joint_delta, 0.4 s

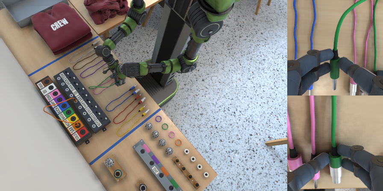R joints -13 -9 99 38 -93 99, 357 -89 768, -13 -6 -99, 14 -99 4, 12, tips 0 -16 145, 12 11 146, -12 15 147. L joints -24 -12 116 32 -76 106, 417 25 867, 28 -1 -96, -4 -100 0, 6, tips 0 12 145, 12 -10 146, -12 -12 147. Torso joints 664. Base. Camera 695 475 2020, -29 -22 -93, -77 63 9

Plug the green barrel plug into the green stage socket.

R501497519503485510488t500519491i500486493m500483493 L505501501498506489494t500480490i500515493m500519492 B500500500
